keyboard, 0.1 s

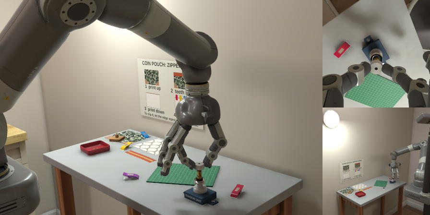R 78 370 947, -1 100 0, -99 -1 -15, 19, tips 0 -22 175, 30 96 176, 0 20 177, -30 95 176. Base. Camera 476, -1 23 97, 100 6 0

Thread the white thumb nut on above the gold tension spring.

> a1 w1 e11 x15
